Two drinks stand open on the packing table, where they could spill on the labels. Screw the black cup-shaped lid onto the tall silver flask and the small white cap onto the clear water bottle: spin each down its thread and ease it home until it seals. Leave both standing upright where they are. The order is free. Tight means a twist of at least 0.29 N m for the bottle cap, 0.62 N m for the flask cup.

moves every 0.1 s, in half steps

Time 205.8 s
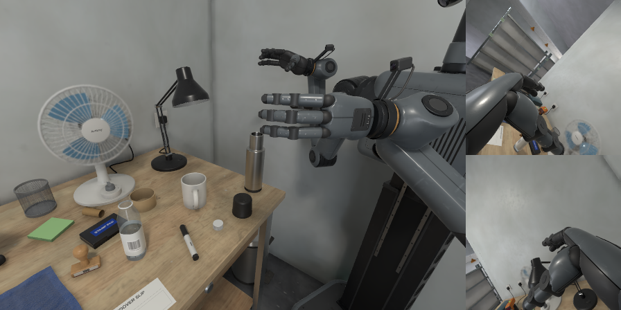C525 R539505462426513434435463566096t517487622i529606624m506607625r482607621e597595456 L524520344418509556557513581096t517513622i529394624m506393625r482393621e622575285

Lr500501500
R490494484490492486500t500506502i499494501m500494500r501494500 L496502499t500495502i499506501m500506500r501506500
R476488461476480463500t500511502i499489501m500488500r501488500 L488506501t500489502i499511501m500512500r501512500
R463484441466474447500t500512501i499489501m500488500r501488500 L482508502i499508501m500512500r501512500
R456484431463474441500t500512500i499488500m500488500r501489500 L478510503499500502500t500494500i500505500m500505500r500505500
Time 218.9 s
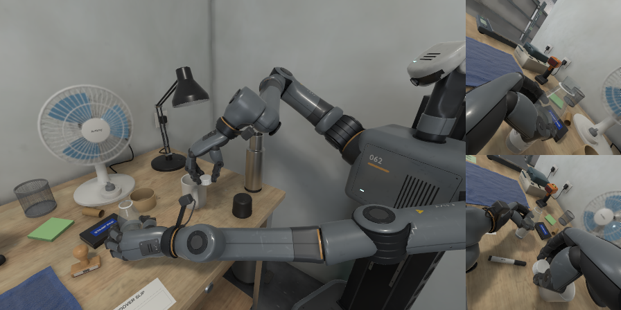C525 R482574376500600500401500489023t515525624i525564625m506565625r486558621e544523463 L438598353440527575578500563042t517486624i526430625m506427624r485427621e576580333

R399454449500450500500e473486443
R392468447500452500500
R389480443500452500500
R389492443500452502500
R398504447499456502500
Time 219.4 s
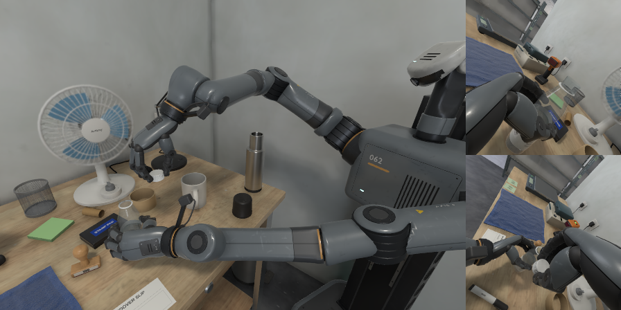C525 R457565364501600500413501450023t516526624i525564625m506565625r486558621e534524442 L438598353440527575578500563042t517486624i526430625m506427624r485427621e576580333

R411516457498462500500
R432528468500470500500e471546410
R455538478500476502500e481538435
R478528487500486502500
hold
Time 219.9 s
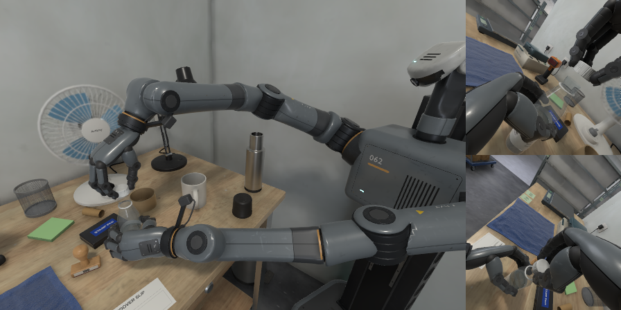C525 R439570354500600500432500426023t516526624i525564625m506565625r486558621e527534422 L438598353440527575578500563042t517486624i526430625m506427624r485427621e576580333

hold
R498502500
hold
R498502500498500500500
R502504501495500505500
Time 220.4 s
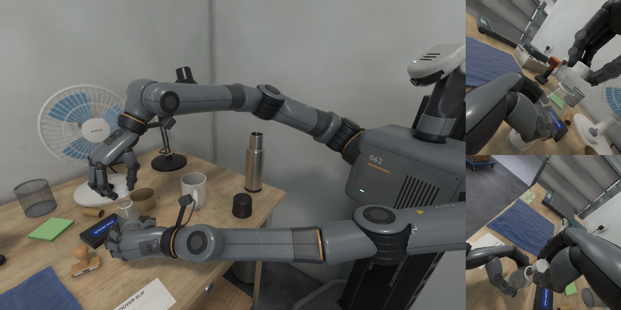C525 R439570354500600500432500426023t516526624i525564625m506565625r486558621e527534423 L438598353440527575578500563042t517486624i526430625m506427624r485427621e576580333

R506504507490500511500
R508506508487500514500
R511506510487500516500
R508508506484500518500
R505512505478500520500
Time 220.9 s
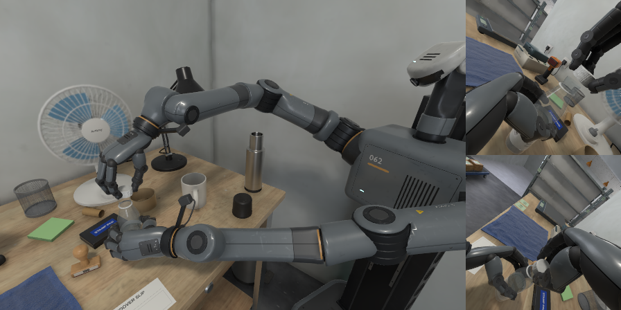C525 R441571356488599491433485427023t516526624i525564625m506565625r486558621e529532439 L438598353440527575578500562042t517486624i526430625m506427624r485427621e576580333

R503512503481500515500e511498545
R498510499489500507500
R494504491
R492506492
R492504494505500497500
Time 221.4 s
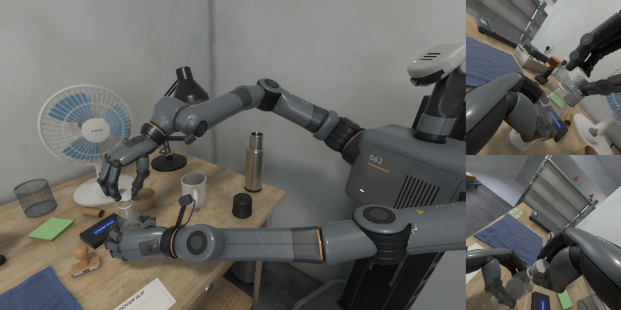C525 R440573355479596480435471429023t516526624i525564625m506565625r486558621e530532444 L438598353440527575578500563042t517486624i526430625m506427624r485427621e576580333

R492506494512500491500
R490506494517500485500
R492506492520500482500
R492508492520500481500
R492510494518500483500
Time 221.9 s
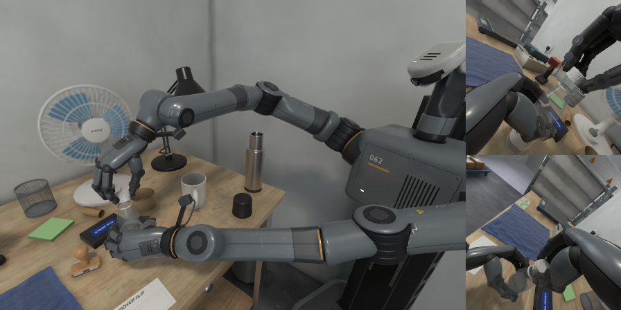C525 R439573354492599494433490427023t517525624i525564625m506565625r486558621e527534432 L438598353440527575578500563042t517486624i526429625m506426624r485427621e576580333

R495514495515500488500
R498516499509500494500
R498502499498500500500 L498502500
R494502500498500500500
hold
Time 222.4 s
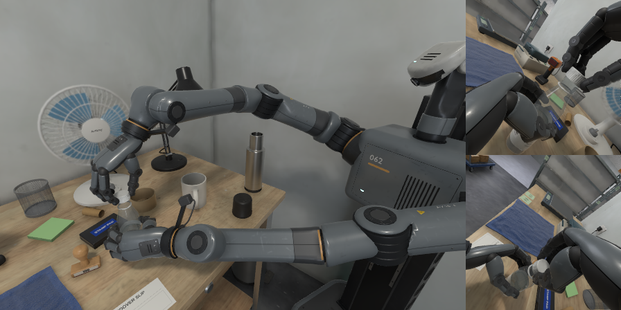C525 R439574354497600499432497426023t516525624i525564624m506565625r486558621e527535426 L438598353440527575578500563042t517486624i526429625m506426624r485427621e576580332

Lt497487498r500502500
hold
hold
R498506500502500500500
R498506499502492500500
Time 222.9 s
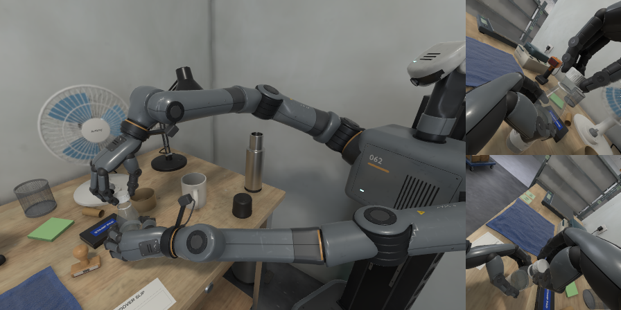C525 R439574354497600499433498426023t516525624i525564624m506565625r486558621e527535425 L438598353440527575578500563041t516486623i526429625m506426624r485427621e576580332

R497508497502484500500
R496508499502482500500
R498508499502482500500
R498508499500482500500
R498508499500480500500
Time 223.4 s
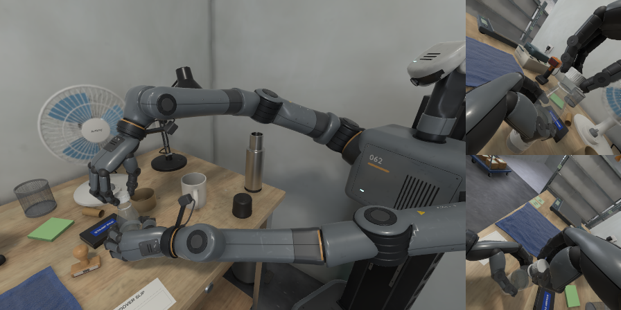C525 R439574353498600500444499417023t518525624i525564624m506564625r486558621e526538422 L438598353440528575578500563041t516485623i526429625m506426624r485427621e576580332

R498508499500478500500t502530490m500488495
R498508500500480500500
R498510500500488500500
R498512500
R496514499502506500500
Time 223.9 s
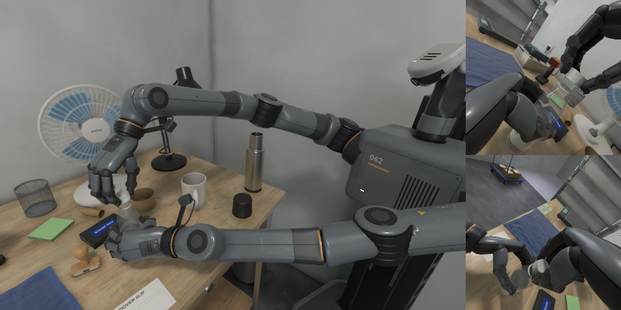C525 R439574354498600499455498411023t517525624i525564624m506564625r486558621e525540418 L438598353440527575578500563041t516486623i526429625m506426624r485427621e576580332

R496518499502514500500
R496522499500514500500
R496502499500496500500 L498502499500500500500
hold
Lt500488498i500508498m500504499
